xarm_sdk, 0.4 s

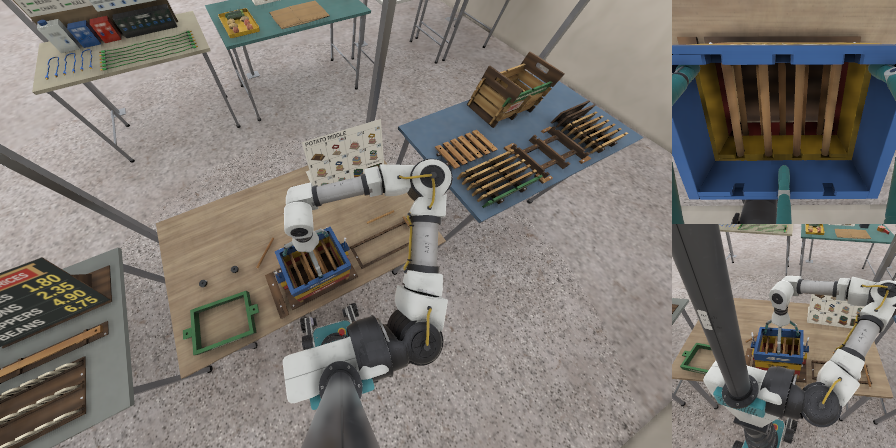R 381 3 218, -3 -1 -100, -32 -95 2, 175, tips 0 -103 196, 89 52 196, -73 42 202. Base. Camera 97 -21 1053, 42 -11 -90, -26 -97 0
arm.set_servo_cartesian([380.5, 3.1, 217.6, 178.8, 1.3, -18.8])
arm.set_gripper_position(850)
arm.move_thumb(0.0, -103.1, 196.0)
arm.move_index(89.3, 51.8, 195.7)
arm.move_middle(-73.2, 42.4, 201.7)
base.move(0.0, 0.0, 0.0)

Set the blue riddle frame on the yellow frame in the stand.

arm.set_servo_cartesian([379.9, 2.9, 205.8, 178.9, 1.3, -18.7])
arm.move_thumb(0.0, -111.6, 192.0)
arm.move_index(107.3, 45.9, 188.7)
arm.move_middle(-122.1, 71.3, 172.8)
base.move(0.0, -0.2, 0.0)
